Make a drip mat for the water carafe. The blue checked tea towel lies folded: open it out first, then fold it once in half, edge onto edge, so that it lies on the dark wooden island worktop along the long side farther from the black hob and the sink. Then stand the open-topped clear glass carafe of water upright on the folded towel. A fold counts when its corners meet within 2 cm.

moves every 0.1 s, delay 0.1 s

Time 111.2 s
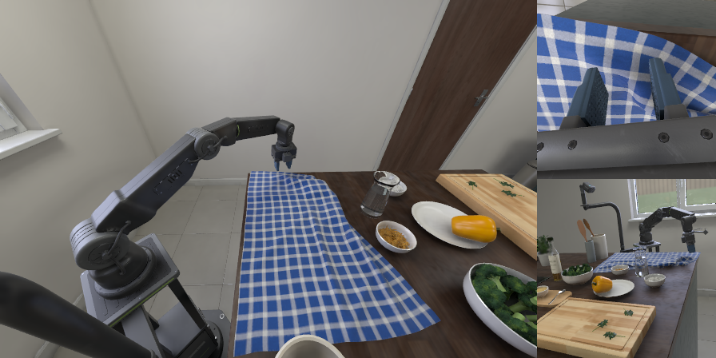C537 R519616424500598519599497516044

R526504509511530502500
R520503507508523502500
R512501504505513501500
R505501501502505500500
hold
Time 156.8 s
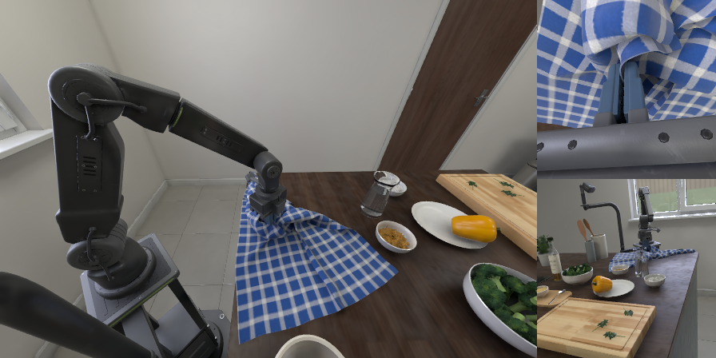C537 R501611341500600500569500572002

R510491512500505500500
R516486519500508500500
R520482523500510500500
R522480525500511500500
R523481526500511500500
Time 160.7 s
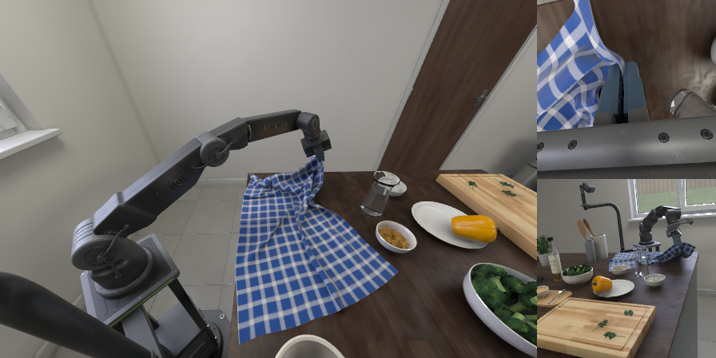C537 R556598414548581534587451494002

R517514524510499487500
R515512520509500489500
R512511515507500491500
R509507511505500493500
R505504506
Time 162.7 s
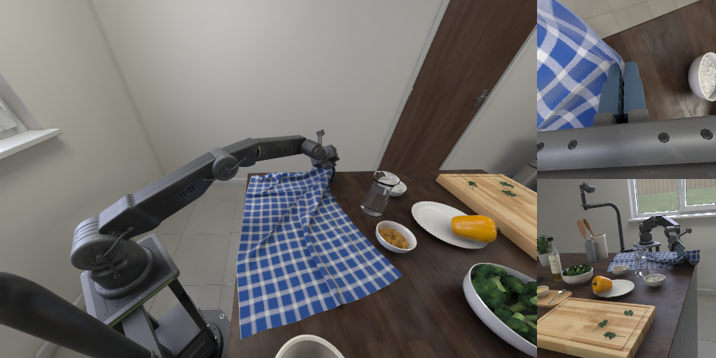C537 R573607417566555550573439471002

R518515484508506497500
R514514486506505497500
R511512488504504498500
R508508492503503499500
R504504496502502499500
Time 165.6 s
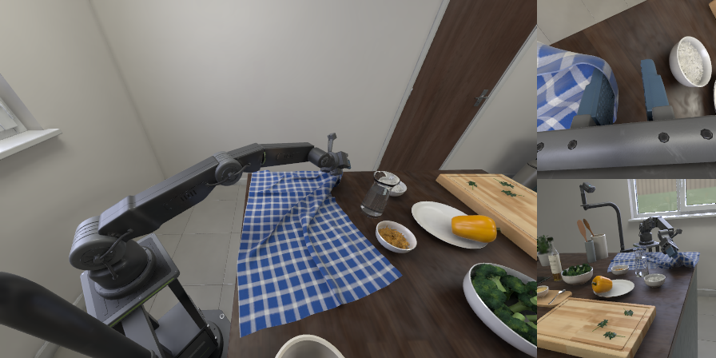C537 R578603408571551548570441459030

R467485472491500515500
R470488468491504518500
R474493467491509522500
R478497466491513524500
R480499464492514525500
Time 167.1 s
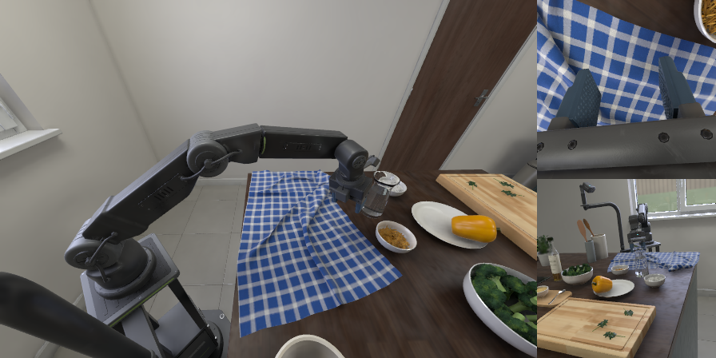C537 R565604347528594518568493427060

R522512456506510496500
R521511458506509496500
R519510462505508496500
R516509468504507497500
R512507475504505498500
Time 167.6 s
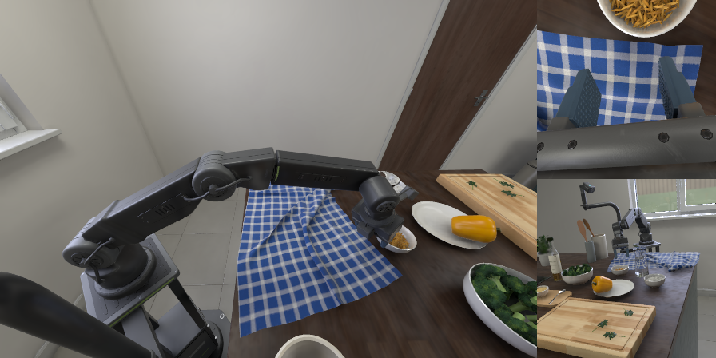C537 R576610325538590522555498416060

R509505481503504498500
R506503489
hold
hold
hold
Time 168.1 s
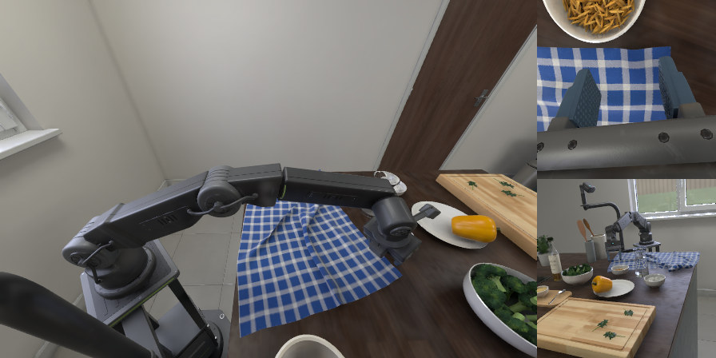C537 R580611318540588523551500414060

R500512500
R500524499
R500529499
R501525499
R500520499
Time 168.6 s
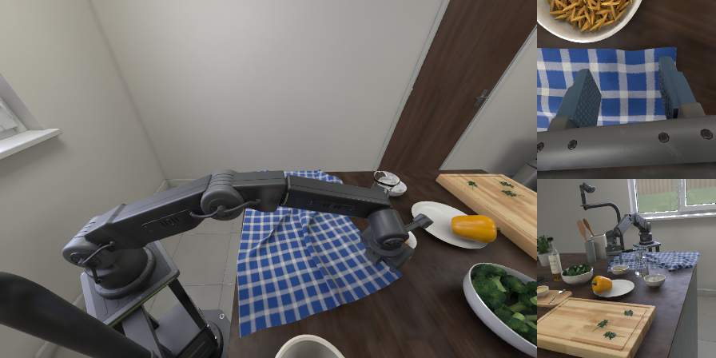C537 R580622318540588523551500414060

R500514499
R500506500
hold
R500503500
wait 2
R501503494501502500500
R502503486501504499500
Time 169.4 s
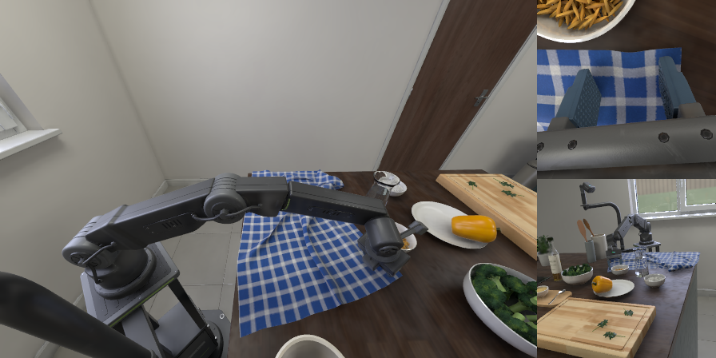C537 R580625317541588524550500413060

R504503476501507498500
R505503469501508498500
R505503466501509497500
R505503465501509497500
R505503466501509497500
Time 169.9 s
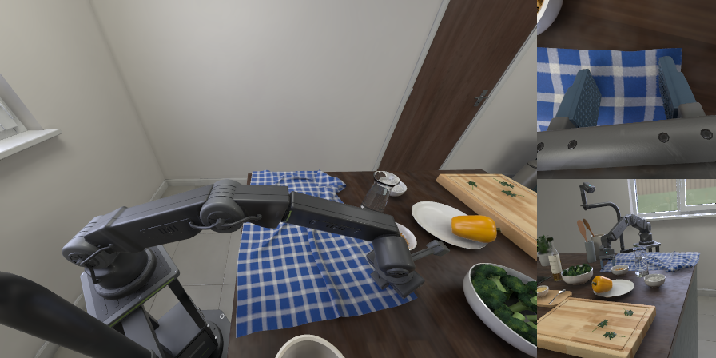C537 R583625303548585519538500407060

R505503465501509497500
R505503465501509497500
R505503466501509497500
R503504472501507498500
R502504480500505499500
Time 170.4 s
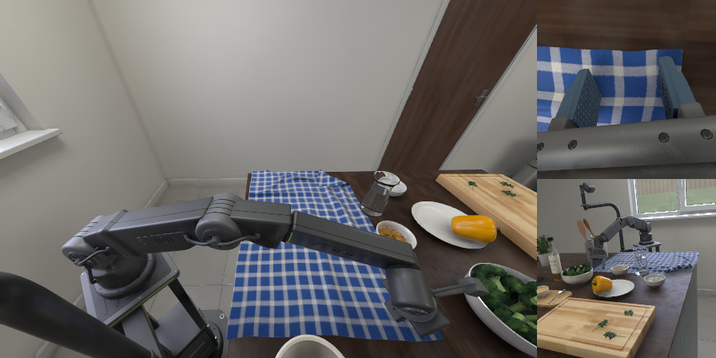C537 R585624286555582514524500403060

R501504488
R500504495500501500500
hold
hold
R500504499
R503504500
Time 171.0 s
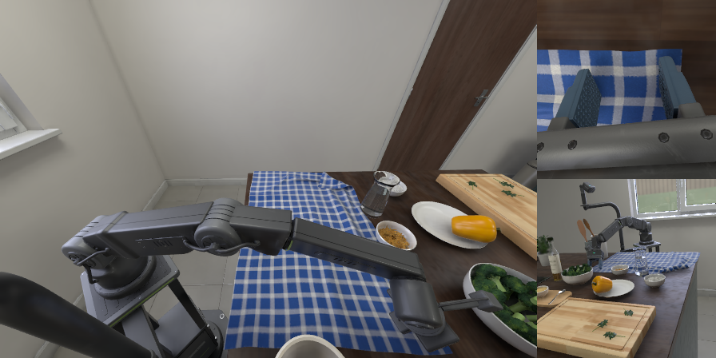C537 R586624283556582512521500402060

R505504501500500500500
R507504502500500499500
R507502502
R504494502
R499484504
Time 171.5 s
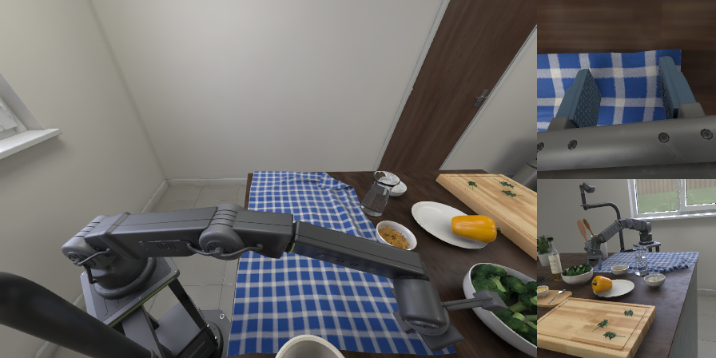C537 R588624284557581512521500402060

R491472512
R481468521500499500484
R475471530498496501500
R471477534495491502500
R469483539491483504500
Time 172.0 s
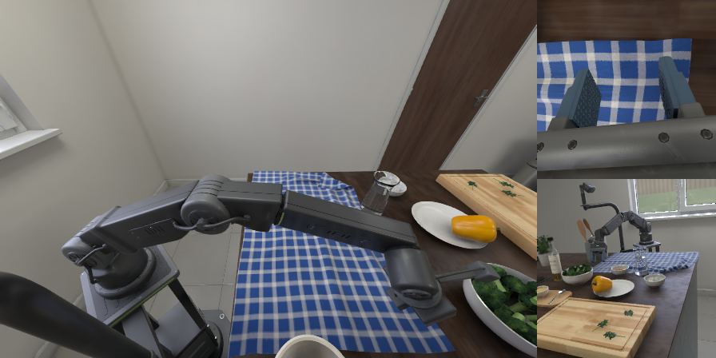C537 R580611294556582513525498403058

R467487541487478506500
R466489543485475508500
R466489544486475507500
R467490545486475507500
R468492546486475507500
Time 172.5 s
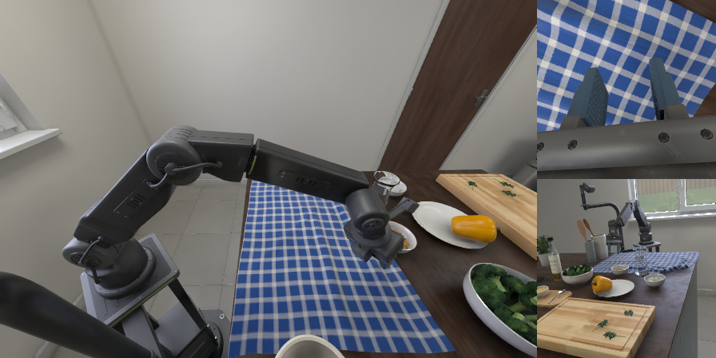C537 R562604315542590512562481424044

R471494547486475506500
R475497549487475504500
R481500552490474499500
R487503555494473494500
R492506556496473491500
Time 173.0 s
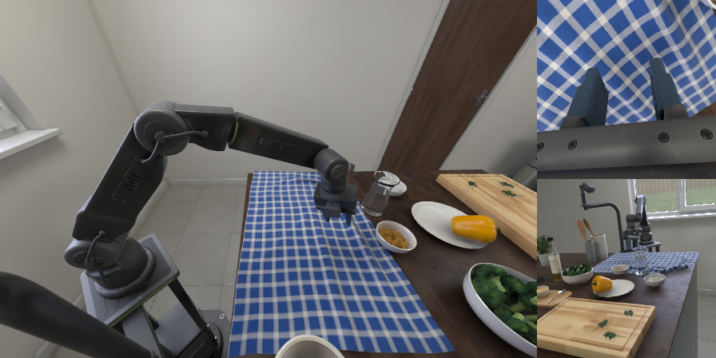C537 R549602344535593509590469470044

R494509556496474491500
R495510556496474491500
R496510556496474491500
R497510555496475492500
R497509552496476492500
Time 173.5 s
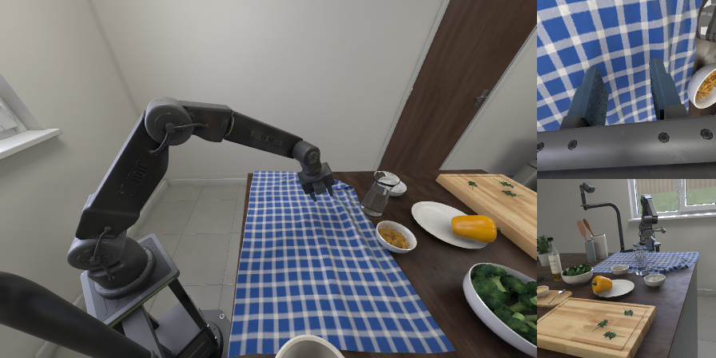C537 R546607371542589520589455512044

R497508546497479493500
R497507539498482494500
R497505531498486495500
R498503523498490496500
R499502513499495498500
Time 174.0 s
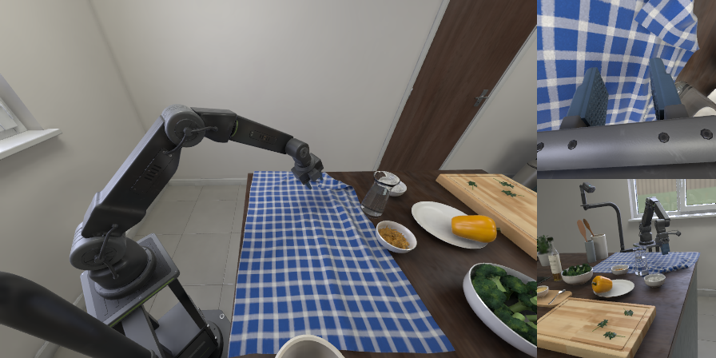C537 R544610392544585529574447542044

hold
hold
hold
R504501502506507508496
R509502505511513515500
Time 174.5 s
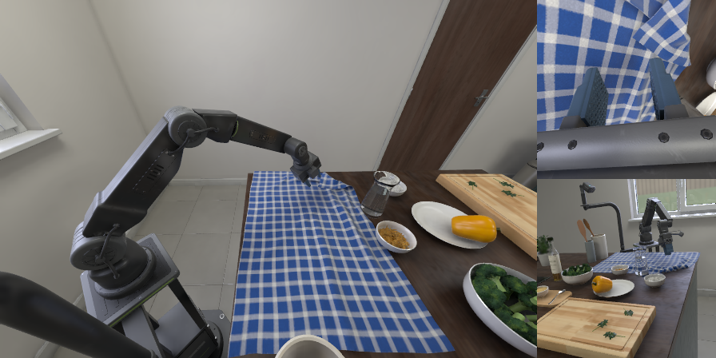C537 R545611394542586531576449541044

R511502507514516518500
R510502508514517518500
R510502508514517518500
R511502507513517519500
R511501507513517519500
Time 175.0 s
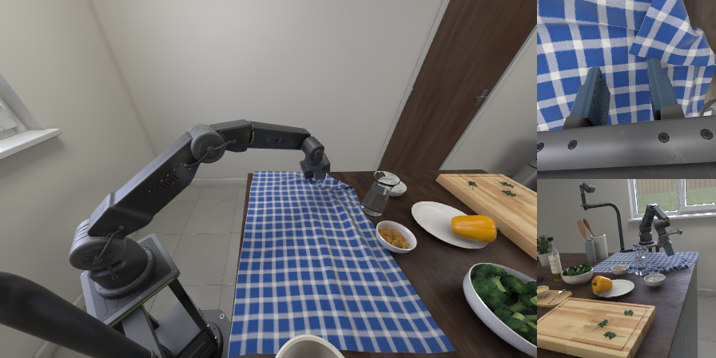C537 R550612398523588542596473504040

R510502507513517518500
R511503507513518515500
R513504508512519512500
R518506508509522506500
R521509507506526500500
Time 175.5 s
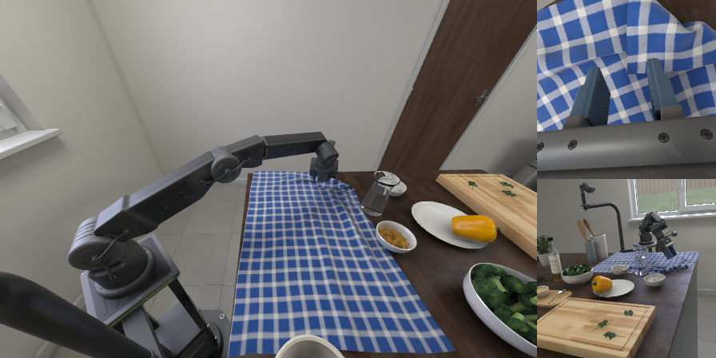C537 R557614402519582554594499467040

R521511507505528498500
R520513506505526497500
R514516505503519498500
R508518503501511499500
R504517501
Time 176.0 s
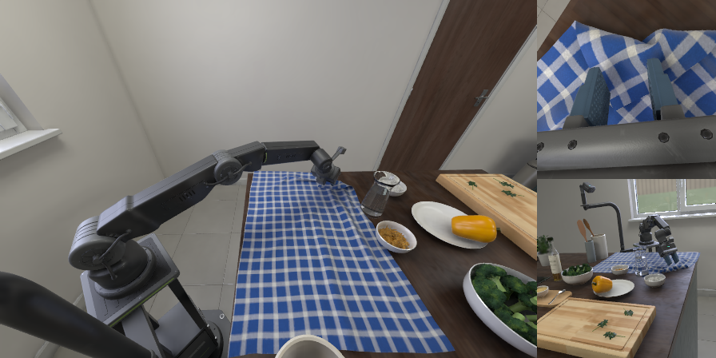C537 R565621405541578547575500434040

R502512500
R500506500500500499500
hold
hold
R500504500500500501490
